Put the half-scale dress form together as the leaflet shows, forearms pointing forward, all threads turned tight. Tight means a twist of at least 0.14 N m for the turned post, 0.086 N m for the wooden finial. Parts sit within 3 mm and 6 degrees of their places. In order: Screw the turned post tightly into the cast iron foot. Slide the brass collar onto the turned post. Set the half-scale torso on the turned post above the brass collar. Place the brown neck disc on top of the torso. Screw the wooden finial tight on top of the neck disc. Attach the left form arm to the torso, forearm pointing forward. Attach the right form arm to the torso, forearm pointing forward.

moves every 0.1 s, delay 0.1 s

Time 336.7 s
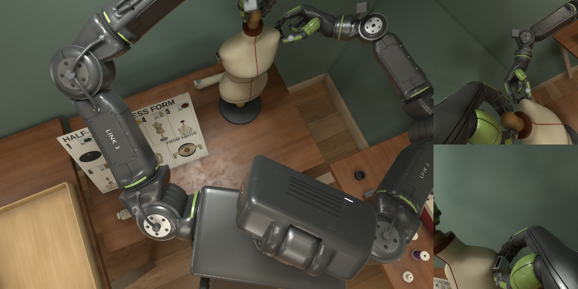C575 R540674372414535463461500592019t515528625i524563625m507563625r490543556l478542551e628670301 L517642364500600500410500456024t515474625i524434626m506434625r490458556l478459551e438621315

L501499498500542499500e531511517
L501499498501525500500t501493498i499504499m500503499r500499500l500499500
L500499498501500500500t500498500i500501500m500501500r500499500l500499500
L499499497500476501500t500502500i500498500m500498500r500501500l500501500
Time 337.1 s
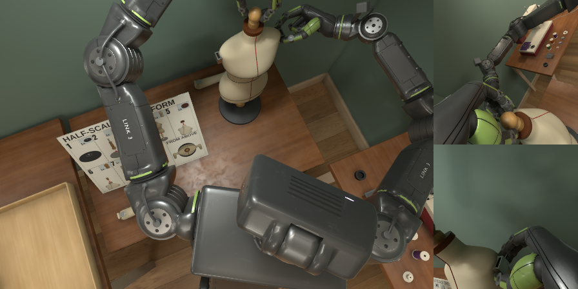C575 R540674372414534463461500592019t516528625i524563625m507563625r490543556l478542551e628670301 L518642364501600500401501515025t515474625i524434626m506434625r490458556l478459551e448627323

L497499498500458501500t500503500i500496500m500496500r500501500l500501500
L498499499501447500500t501504500i500495500m500495500e474479477
L499498499501444499500
L501498498501445499500t500501500i500497500m500499500r500501502l501501503e498468475
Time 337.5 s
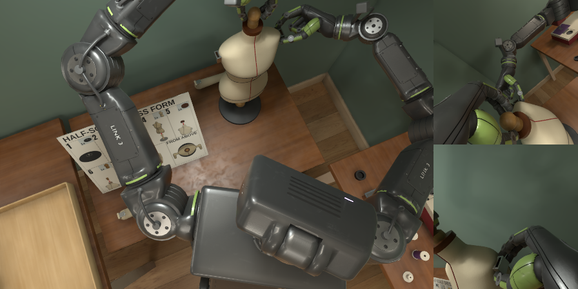C575 R540674372414535463461500592019t516528625i524563625m507563625r490543556l478542551e628670301 L517642364499600500408499461032t515477625i524430626m506430625r490459556l478459551e439622316

L502499499500445500500i500499500r500501506
L501499499500445500500r500500505l501502504
L501499499501444500500r500500503l500501505e536467483
L500499499501443500500t500494500i500508499m500505500r500500505l500500505
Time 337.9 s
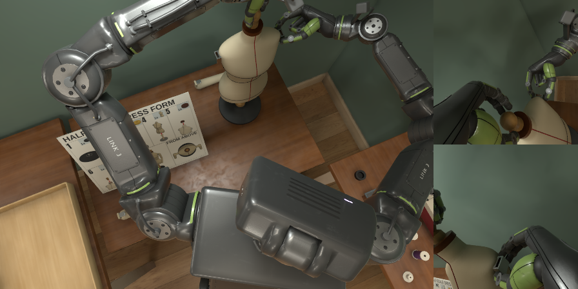C575 R540674372414535463461500592019t516528625i524563625m507563625r490543556l478542551e628670301 L517642364500600499466499406035t515478625i524428626m506429625r490459561l479461554e442608306

L500498499500442499500e555478489
L500499499500444499500t500494500i500507500m500505500
L500499498501454500500t500498500i499501500m500501500
L500500498500469500500t501493498i499502499m500502499r500500499l501500499
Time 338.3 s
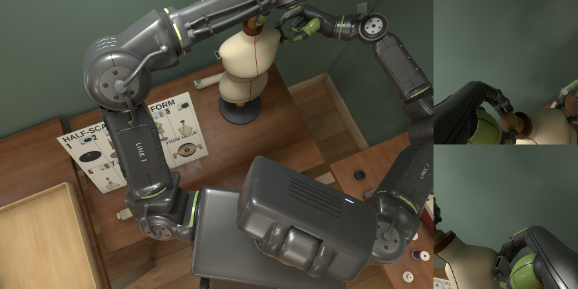C575 R540674372414534463461500592019t516528625i524563625m507563625r490543556l478542551e628670301 L517642364501600500549499413026t515475625i524434626m506433626r490460566l478461559e464598302

L499500498500494500500t502488497i499504498m500504498r500500497l501500497
L498499498500519500500t502488497i499506498m500505498e484499499
L497499498499540500500t501488497i499508498m500506498r500500497l501500497
L497499498499552500500t501489497r499500497e449509505
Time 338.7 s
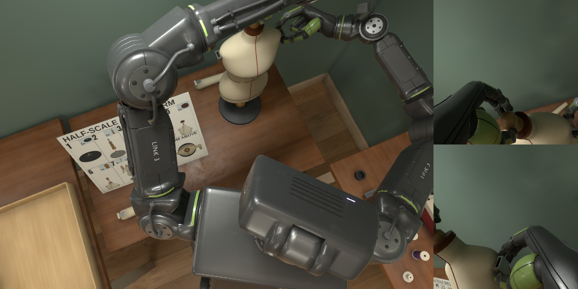C575 R540674372414534463461500592019t516528625i524563625m507563625r490543556l478542551e628670301 L518642364501600500559500420024t515473624i524433625m506433625r491460563l479461557e467598302

L498498499500556500500l500500498
L500498499500557500500r500500497l500500498
L500498499500557500500e460532517
L500498499500556500500t501488497r500499497l500499498
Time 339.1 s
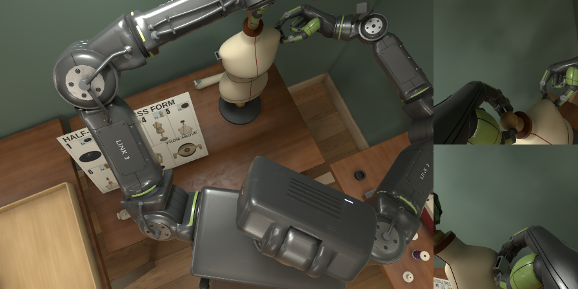C575 R540674372414535464461500592019t515528625i524563625m507563625r490543556l478542551e628670301 L517642364500600499482499402024t515473624i524434625m506434625r490460560l479461554e446605305

L500498498500554500500
L499498498500554500500e497532524
L499498499500556500500i499506499m500504499r500499499l500499499
L500498498500557500500
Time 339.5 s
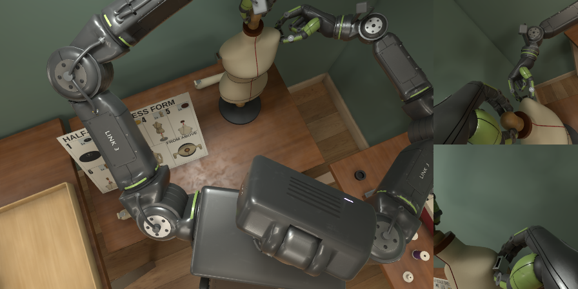C575 R540674372414535463461500592019t516528625i524563625m507563625r490543556l478542551e628670301 L517642364499600500416499446024t515473624i524434625m506434625r490459557l479460552e437619314

L501499498500548499500e532516521
L501499498500535500500t500490498i499506499r500499499l500499499
L500498497500512500500t500496499i500502499m500502499
L500499497500488500500t500501500i500499500m500499500r500501500l500501500
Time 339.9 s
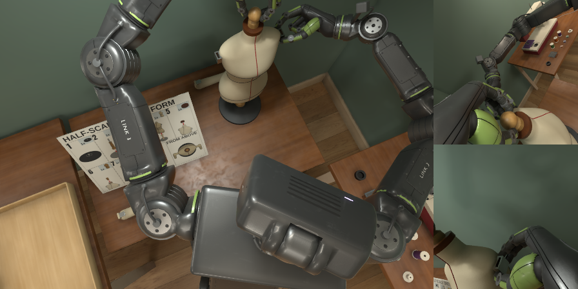C575 R540674372414534463461500592019t516528625i524563625m507563625r490543556l478542551e628670301 L517642364501600500401501513024t515473624i524434626m506434625r490458557l478459551e448627323

L498499498501467501500t500503500i500497500m500497500r500501501l500501501e477490487
L498499498501454501500t501504500i500495500m500496500
L498498498501448500500
L500499499500447499500m500498500r500500502l501500502e490472476
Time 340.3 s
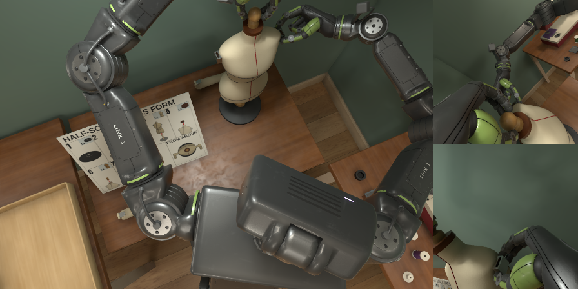C575 R540674372414535463461500592019t516528625i524563625m507563625r490543556l478542551e628670301 L517642364499600500404499473031t515476624i524431626m506431625r490459557l478459552e440623317

L501499500500447499500r500500504l501502503
L501499499500447500500r500501503l501503503
Rt500514496 L501499499501446500500t499500500i499500500l500501504e526467482
L501499499501446500500t499496500i499504500m500504500r500501506l500500505
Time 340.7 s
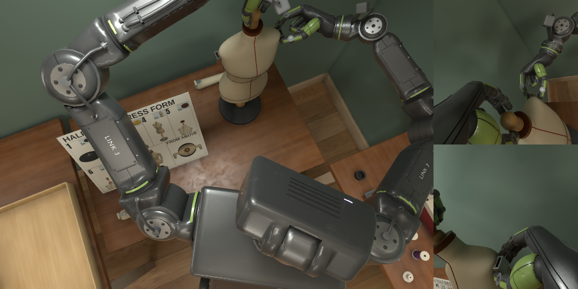C575 R540674372414535463461500592019t516528625i524563625m507563625r490543556l478542551e628670301 L517642364500600499451499413034t516478624i524428626m506429625r490459561l479461555e440610308

L500499499500447499500t500495500i500506500m500505500e545473487
L500499499500448499500t500495500i500506500m500505500
L500498498501455500500t500495500i500505500m500505500
L500499498500468500500t501496499i499502499m500501499
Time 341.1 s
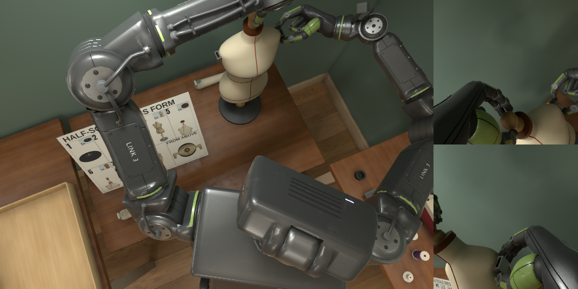C575 R540674372414534463461500592019t515529625i524563625m507563625r490543556l478542551e628670301 L517642364501600500529499404027t515475625i524433626m506433626r490460566l478461560e457599302

L499499498500490500500t501492498i499503499m500503499r500500498l500499498
L498499499500512500500t502488497i499505498m500504498r500500497l501500497e491501500
L497499499500530500500l501499497
L498499498500542500500t501488497i499507498m500506498r500500497l501499497
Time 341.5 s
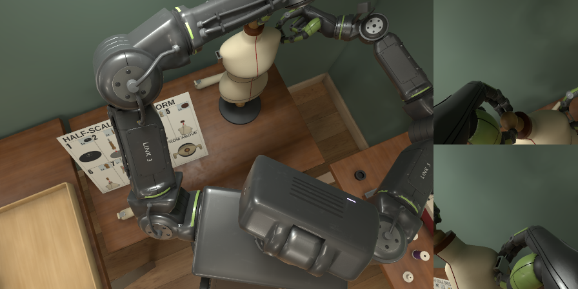C575 R540674372414534463461500592019t515529625i524563625m507563625r490543556l478542551e628670301 L518642364500600500546500411025t515473624i524433626m506434625r491460565l479461558e463598301

L499498498499547500500r500500497e458518510
L499498499500548500500r500500497l500500498
L500498499500548500500r500500497l500500498
L500498498500548500500e475530518
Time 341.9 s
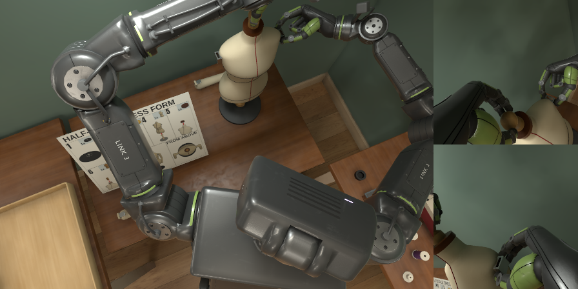C575 R540674372414535463461500592019t515529625i524563625m507563625r490543556l478542551e628670301 L517643364500600500481500402024t515473624i524434625m506434625r491460561l479460555e445605304

L500498498500548500500r499499497l500499498
L499498498500548500500
L499498499500548500500e504527522
L500499499500548500500t499488497r500499499l500499498
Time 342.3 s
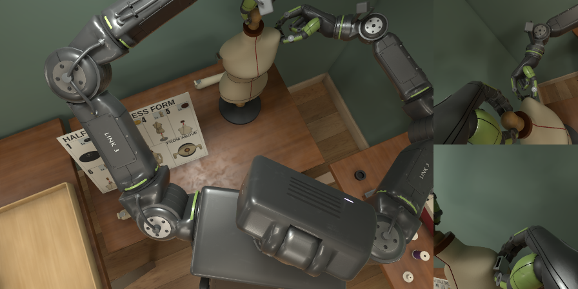C575 R540674372414535463461500592019t515528625i524563625m507563625r490543556l478542551e628670301 L517642364500600500421500439024t516473624i523433625m506435625r490460558l479459552e437618313

L501498498500541500500
Rt502514496i499496499 L500498498500530500500t499490498i500506499m500504499l500500499
L500499497500518500500t499496499i500502499m500502499l500500501
L500499497500507500500t499501500i500499500m500499500r500501501
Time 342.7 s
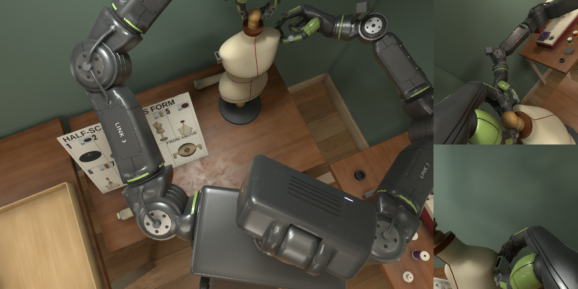C575 R540674372414534463461500592019t515528625i523563625m507562625r490543556l478542551e628670301 L517642364500600500400500494024t517473624i523433625m506435625r490459557l478458551e443626321

Lt499503500i500497500m500497500l500500501
Lt499504500i500495500m500495500
Lt499506500i500494500m500492500r500500502l501502502
Lm500494500l500501503
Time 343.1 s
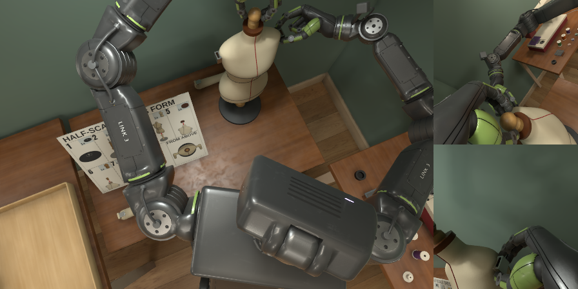C575 R540674372414535463461500592019t516529625i523563625m507563625r490543556l478542551e628670301 L517642364500600500400500500031t516477625i524430625m506431625r490460558l478458552e445627321

Lt499503500r500499504l501502505
Li500499500r500500504
Lt499500500l500500503
Lr500500502l500500502
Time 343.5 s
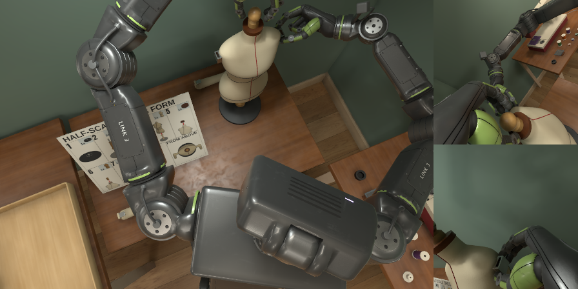C575 R540674372414534463461500592019t516529625i523563625m507563625r490543556l478542551e628670301 L517642364500600500400500500040t516481625i524426625m506425625r490459562l479461557e445627321

Lr500500502l500500502
Lr500500502
Lt500497500i500503500m500503500r500500502
L499499498500492500500t500495500i500502500m500502500e496495496
L499499498500482500500t500497500i500502500m500503500
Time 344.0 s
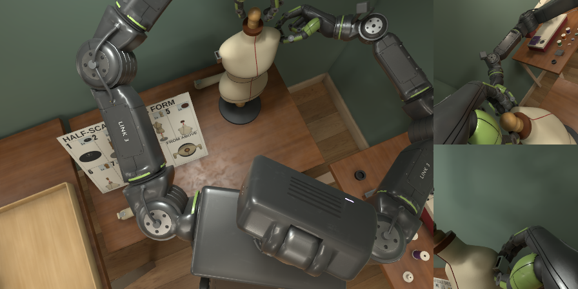C575 R540674372414535463461500592019t516529625i523563625m507563625r490543556l478542551e628670301 L517643364500600500400500499037t515480625i524427625m506427625r490460565l478461559e445627321

L499498498501470500500t500496499i500502499m500502499
L499498499501460500500t500501500i500501500m500501500
L500498498500455500500t500501500e489476479
L500499498500454499500t500498500i500502500m500503500
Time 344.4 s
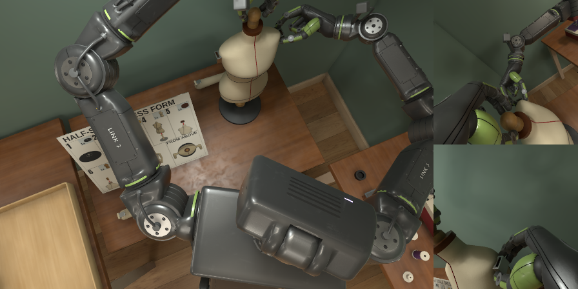C575 R540674372414535463461500592019t516529625i523563625m507563625r490543556l478542551e628670301 L517642364500600500413500451033t515477624i524429625m506429625r490460566l478461559e438622316

L501499499501461499500t500496500i500504500m500505500
L501499499501472500500t500496500i500504500m500505500
L500499499500484500500t500499500i500504500m500505500
Li500499500m500501500
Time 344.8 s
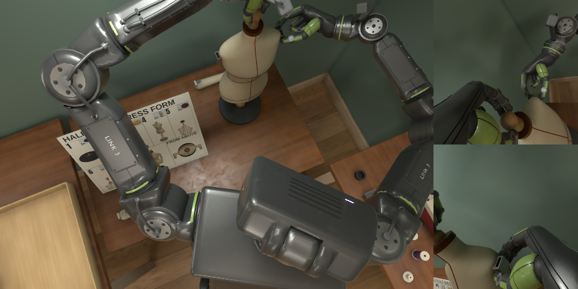C575 R540674372414534463461500592019t516529625i523563625m507563625r490543556l478542551e628670301 L517642364500600501448500415027t515475624i524432625m506432626r490460566l478461559e439612308

L499499499500507500500t501495499i500501500m500502499r500500499e500502501
L499499498500518500500t501490498i499503499m500503498r500500497l501500498
L499499498500530500500t501488497i499505499m500505498
L499499499499540500500r500500497l501500497
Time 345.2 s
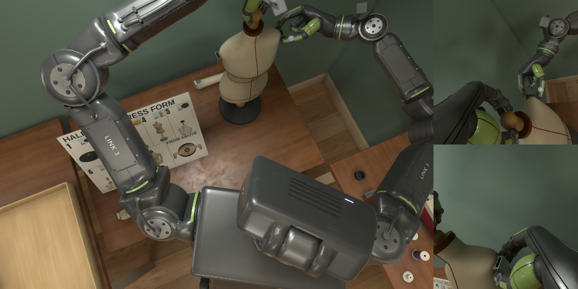C575 R540674372414535463461500592019t515529625i523563625m507563625r490543556l478542551e628670301 L517642364500600500435500424025t516473624i524433625m506433625r490459564l479461558e438612309

L500499499499545500500t498490498i500506499m500505499r500500497
L500498499500546500500r500500497l501500498e515521521
L500498498501539500500t495490498m500506498r500500497l500500498
L500498497500529500500t496492498i499502499m500506498
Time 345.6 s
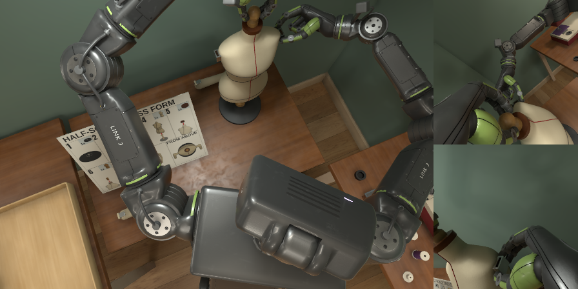C575 R540674372414535464461500592020t516528625i523563625m507562625r490543556l478542551e628670301 L517642364500600500402500479023t518472624i524436625m506433626r490460561l479461555e440623317

Rt500514496 L500499497500517500500t499497499i500499500m500503499r500499500
Lt501501500i500497501m500499500r500500502l500500501
Lt501503500i501495501m500497500
Lt500505500i500494500m500495500
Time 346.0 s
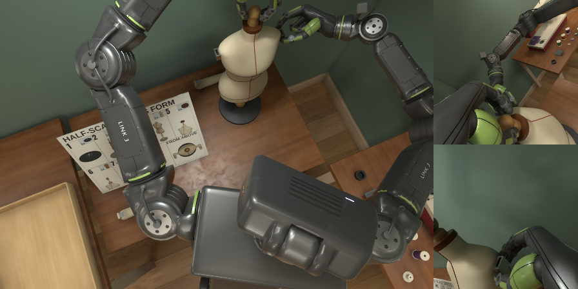C575 R540674372413534464461500592020t516528625i523563625m507562625r490543556l478542551e628670301 L517642364500600500400500500025t518473624i523435625m506432626r491460561l479461555e444626321

Lt498508500i500492500m500493500r500500502l500500502
Lm500495499
Lt498503500m500498499r500500502
L500499499r499500502l500500502
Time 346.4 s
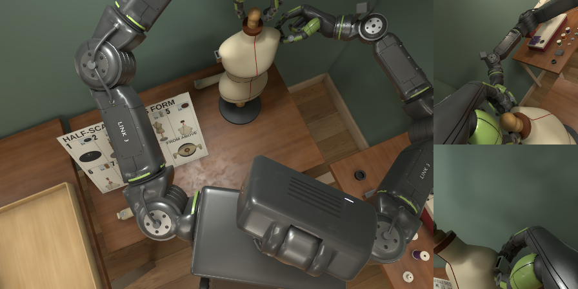C575 R540674372414535463461500592019t515529624i523563625m507562625r490543556l478542551e628670301 L517642364500600500400500500040t517481624i524427625m506425625r491460563l478461557e444626321

Li500499500
Lt499500500r500500502
Ll501500501
hold
Rt500512496i500496499m499493497 Lr500500501
R500499499t500505499i500498500m500497499
R501499499t500499500i500501500m500501500
Rt500497500i500503500m500503500
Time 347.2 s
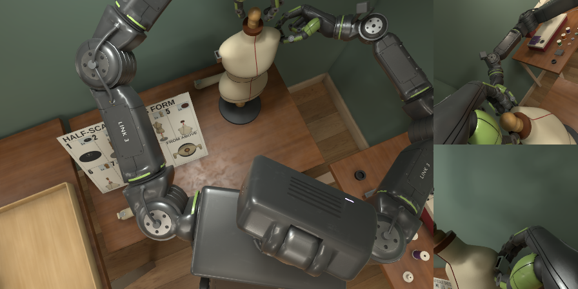C575 R540674372414535463461500592020t515528624i523563625m507563625r490543556l478542551e628670301 L517642364500600500400500500041t515481624i524426625m506425625r490460566l479461559e445626321

R500498499t500501500i500501500m500500499 Lt500504500i500496500m500496500
R503497500t500499500i500502500m500501500 L499493498
R506496501t500494500i500507500m500508500r500499501l500499501 L498485498t500501500i500499500m500499500
R510495502r500499502l500500503 L493477498501502501500t500498500m500502500
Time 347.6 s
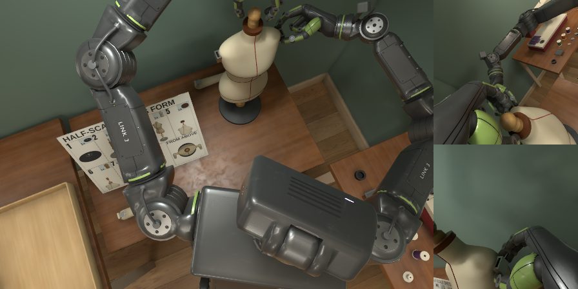C575 R540674373414535463461500592024t515526625i523565625m507565625r490543556l478542551e628670301 L517641364500600500400500500046t515484624i524423625m506422625r490460566l479461559e445625321

R511495503t500496500r500498506l501498505 L487472497501504502500t500498500i500502500
R511495503r500499504l500499503 L476474496502507503500e506487494
R509494503r500497504l501498503 L465482495502510504500e498491493
R505496501r500498503l501499503 L456494495503511504500e487499495
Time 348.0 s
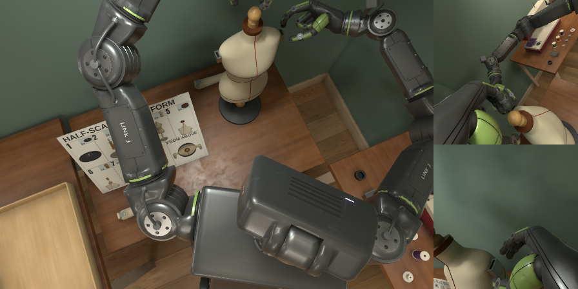C575 R545672374414534463461500592037t515521625i523572625m507572625r490541561l478540556e628669301 L511631363497600502400497506043t515482624i524424625m506424625r490460566l479461559e448621319

Rr500499503l501499503 L453506495503512504500e479507496
R499499499 L453519495503512505500e473513497
R499498499r500501501l500500501 L456528496503512505500e471518498
Rr500501501 L459535497502513505500e472521498
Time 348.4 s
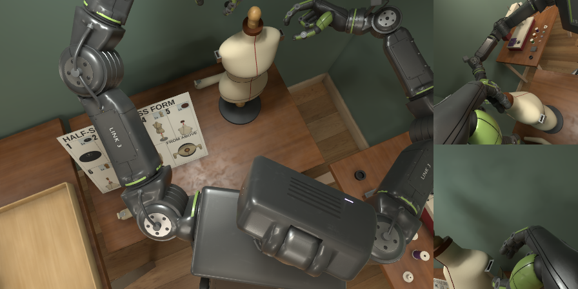C575 R547672375414535463461500592037t515521625i523572625m507573625r490539564l479539559e628669301 L492633361492599507403490523043t515482624i524424625m506424625r490460566l479461559e438623316

Rr500501501l500500501 L464540498502514505500e474522497
L469544499503514506500
L473546499503514506500
L478548500502514505500
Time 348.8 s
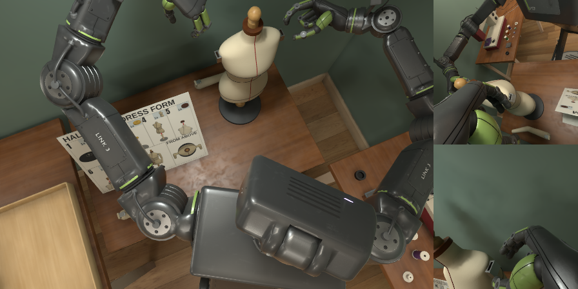C575 R546671375414535463461500592037t515521625i523572625m507573625r491540565l479539560e628669301 L475651361486598514411482542043t515482624i524424625m506424625r490460566l479461559e425633314

L481550501502514505500e487522498
L485552503503515505500e490520499
L488553504503516505500e493520500
L492553505502516505500e497519502
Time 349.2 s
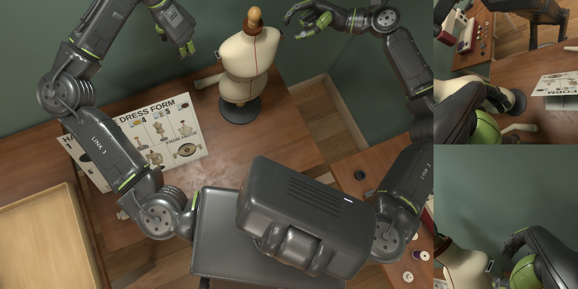C575 R546672375414535463461500592037t515521625i523572625m507573625r491540565l479539560e628669301 L466674362482596521424473559043t515482624i524424625m506424625r490460566l479461559e419643313

L495553506502516505500
L499553507503515504500
L502554508503514504500
L505553510502512503500e512518512
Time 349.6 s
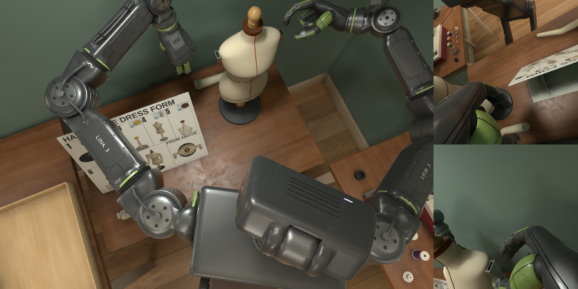C575 R547672375414535463461500592037t515521625i523572625m507573625r491540565l479539560e628669301 L464697365482594529442466574043t515482624i524424625m506424625r490460566l479461559e418651314

L508551512501510502500e515516512
L511551513501508501500
L514550514501505501500
L516549515501504500500
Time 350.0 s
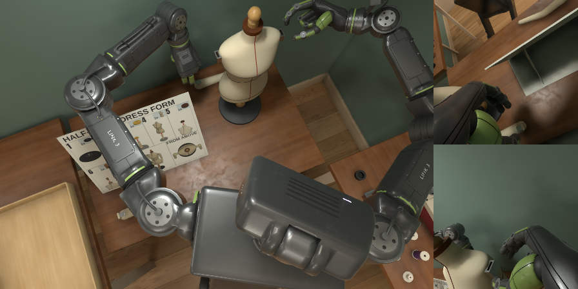C575 R546672375414535463461500592037t515521625i523572625m507573625r491540565l479539560e628670301 L467721371483593533456463582043t515482624i524424625m506424625r490460566l479461559e424660319

L517548515501504500500
L518546515500504500500e534523514
L518543515500503500500e536522511
L516536512501503500500e533521509
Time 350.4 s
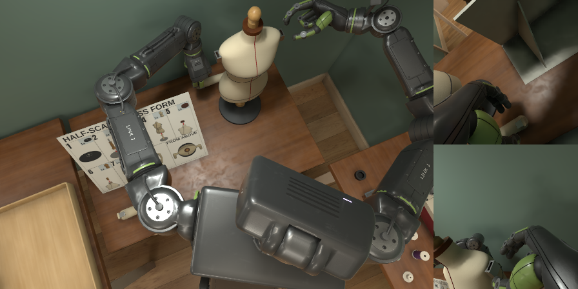C575 R546672375414535463461500592037t515521625i523572625m507573625r491540565l479539560e628669301 L474743379484593534461463584043t515482624i524424625m506424625r490460566l479461559e436671326

L512529508501503500500e527518505
L507515504
hold
L500499498
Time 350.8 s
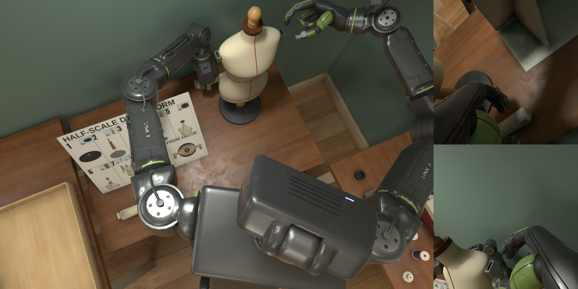C575 R547672375414535463461500592037t515521625i523572625m507573625r491540565l479539560e628669301 L479756383485593535465462586043t515482624i524424625m506424625r490460566l479461559e447678329

hold
Li500499500m500499500
L502502501
L506506503
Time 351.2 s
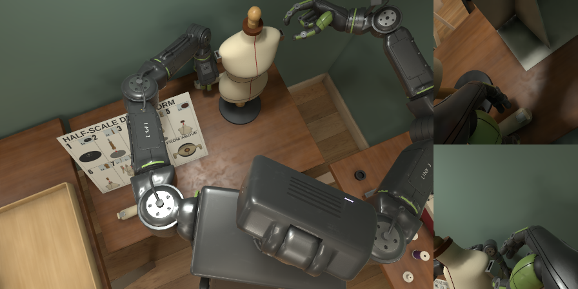C575 R547672375414535463461500592037t515521625i523572625m507573625r491540565l479539560e628669301 L479756383485592535464462585043t515482624i524424625m506424625r490460566l479461559e447678329

L510511504499500499500
L513514506
L514516505
L514516504
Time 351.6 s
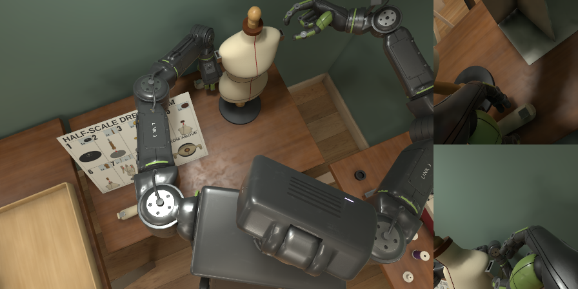C575 R547672375414535463461500592037t515521625i523572625m507573625r491540565l479539560e628669301 L483761386486593534464463586044t515482624i524423625m506423625r490460566l479461559e455682330

L511515503
L508513501t500497500i500503500m500503500
L504510499t500495500i500505500m500505500
L502507499
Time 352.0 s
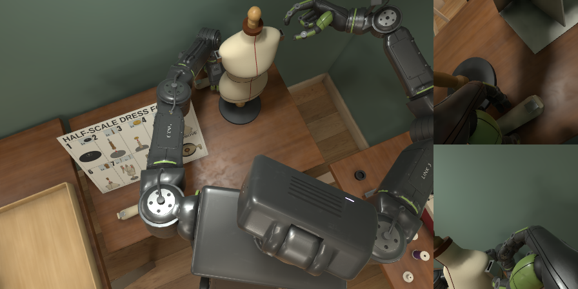C575 R547672375414535463461500592037t515521625i523572625m507573625r491540565l479539560e628669301 L488768388486593534464463586043t515482624i524424625m506424625r490460566l479461559e468687329

L500503498t500496500i500504500m500505500
L500500497t500496500i500504500m500505500
Lt500496500i500504500
Lt500496500i500504500m500505500
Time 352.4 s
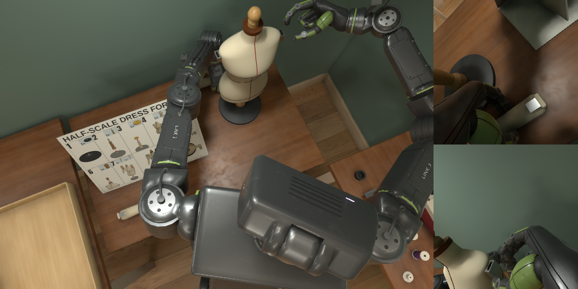C575 R547672375414535463461500592037t515521625i523572625m507573625r491540565l479539560e628669301 L489771389486593534464463586031t515476624i524430625m506430625r490460566l479461559e474689328

Lt500501500i500504500m501500500
Lt500498500i500501500m500501500
Lt500493498i500501499m500502499r500500499l500500499
Lt501487497i499503499m499505498r500500497l500500497
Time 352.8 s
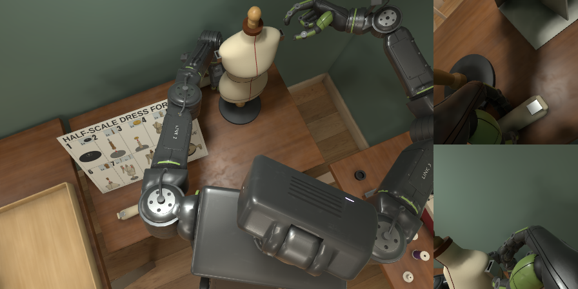C575 R547672375414535463461500592037t515521625i523572625m507573625r491540565l479539560e628669301 L489771389486593534464463586028t515476625i524433625m507432625r490460566l479461559e474689328

Li499504499
Li499506499m500506498r500500497l501500497
Lr500500497
Lr500500497l501499498
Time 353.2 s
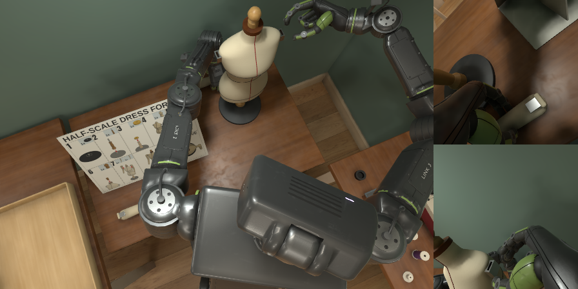C575 R547672375414535463461500592037t515521625i523572625m507573625r491540565l479539560e628669301 L489771389486593534464463586026t515473624i523432625m506433625r490460563l479461556e474689328

L498496497t501486496i499507498m499507497r500500497l500500498
L497491496t501485496r500500497l500500498
L494485495i499508498m500508497l500500498
L488479492r499499498l500499498
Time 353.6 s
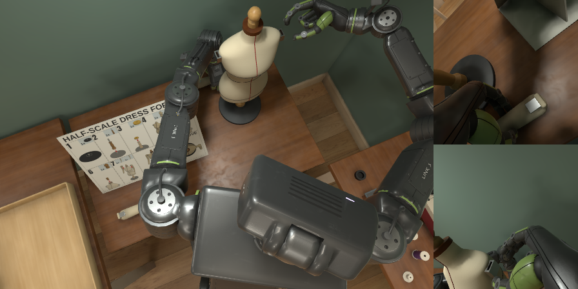C575 R547672375414534463461500592037t515521625i523572625m507573625r491540565l479539560e628669301 L488769389486593534464463586025t515473624i523433625m506433625r491460559l479460554e470688329

L483473490
L478469488e458478500
L477466486m499507498r500499499l500499499
L478466485
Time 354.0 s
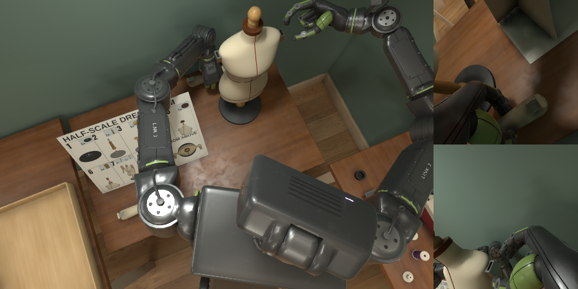C575 R547672375414535463461500592037t515521625i523572625m507573625r491540565l479539560e628669301 L482759385486593535464463586025t515473624i523433625m507433625r490459557l479459552e451680329

L482467485
L487472487r500499499
L492479491
L496490495
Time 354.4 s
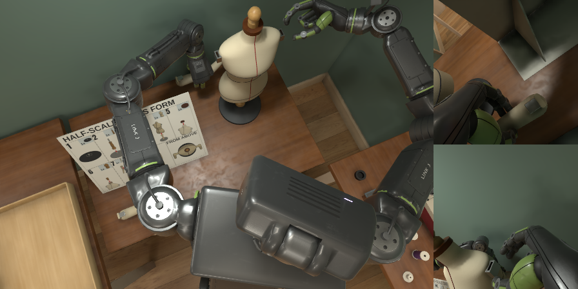C575 R547672375414535463461500592037t515521625i523572625m507573625r491540565l479539560e628669301 L474745379486593535464463586025t515473624i523433625m506433625r490458556l478458551e436672326

hold
L501499499
hold
hold
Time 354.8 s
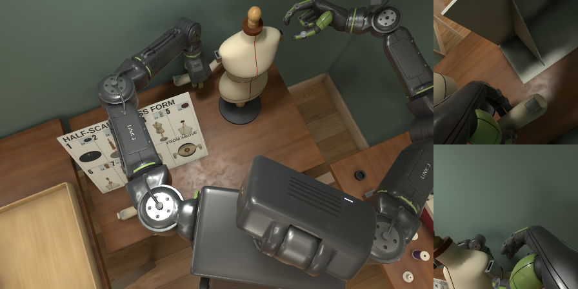C575 R547672375414535463461500592037t515521625i523572625m507573625r491540565l479539560e628669301 L473743378486593534464463586025t515473624i523433625m506433625r490458556l478458551e435671325

hold
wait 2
R496485491501503494500t500497500i500504500m500504500 L496488495500498500500
R492471481502507487500 L490475490500495500500
R485461468503510481500 L484463485501493500500e477481489
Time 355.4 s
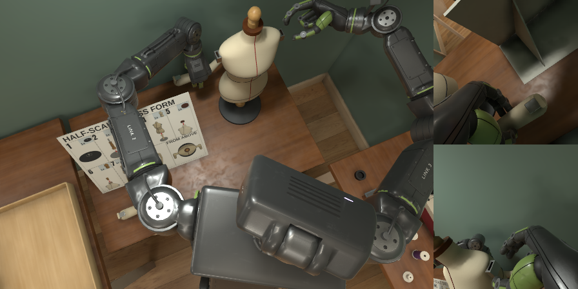C575 R546670374414538465462501593038t515520625i523573625m507574625r491540565l479539560e629667300 L472741377486593534463463585025t515473624i523433625m506433625r490458556l478458551e433670325

R478459458504512476500 L480457481501492500500e474477487
R472463452504513475500 L478453480500491500500
R468472450503513475500 L476453479499491500500
R463474450504513475500 L476450480500492500500
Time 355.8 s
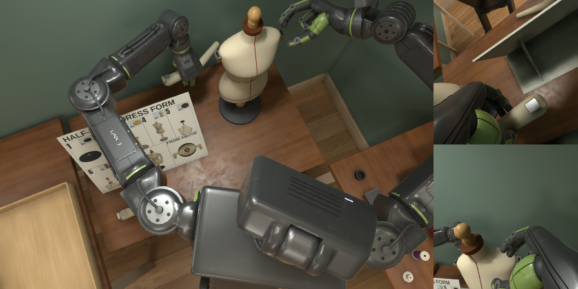C575 R538656358427566482480505598044t515518625i523576625m507576625r491540565l479539560e634640292 L465724370482593533453463580025t515473624i523433625m506433625r490458556l478458551e421661318

R459480450504513476500e458430489 L476452479500493500500t500485496r500499500
R453483452503511480500e446435491 L476452478499494500500
R448484457502508484500 L476453477498493500500
R445485468501505490500 L477455477495490499500
